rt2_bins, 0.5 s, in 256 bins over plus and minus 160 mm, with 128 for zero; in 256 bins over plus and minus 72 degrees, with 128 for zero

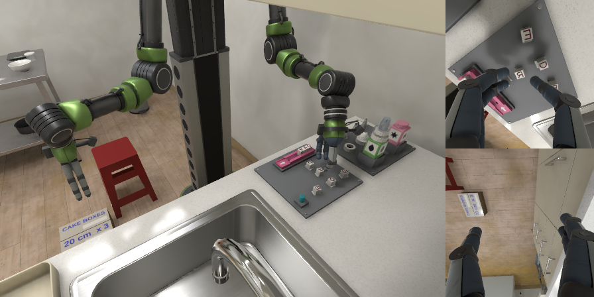R 230 -618 67, 3 -6 -100, 100 6 2, 126, tips 0 -75 146, 12 74 147, -12 74 147. L 581 54 59, 0 0 -100, 80 -60 0, 35, tips 0 26 146, 12 -25 147, -12 -26 146. Base. Camera 927 -511 589, -68 39 -62, 53 85 -4

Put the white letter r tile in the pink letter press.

0 128 128 128 128 128 128 0 128 128 128 128 128 128 128 128 128 128 128 111 128 128 127 208 128 122 128 128 133 128 128 132 128 128 128 128
